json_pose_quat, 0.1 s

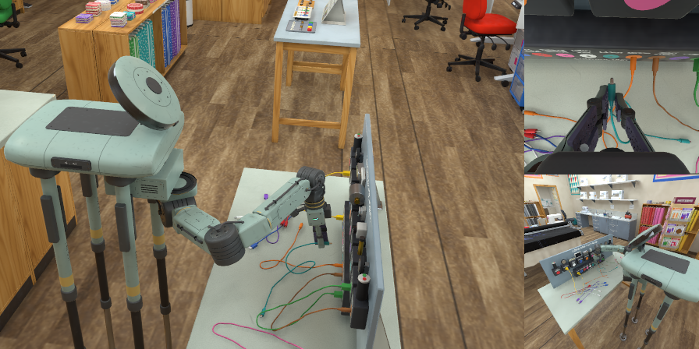R 710 5 128, 22 0 -98, 2 -100 1, 10. Base. Camera 672 -1475 1259, -10 85 -52, 99 13 3
{"arm": {"position": [0.710, 0.005, 0.128], "rotation": [0.002, 0.994, 0.010, 0.110], "gripper": 0.010}, "base": [0.000, 0.000, 0.000]}

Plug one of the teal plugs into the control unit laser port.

{"arm": {"position": [0.736, 0.008, 0.088], "rotation": [-0.001, 0.993, 0.006, 0.114], "gripper": 0.000}}
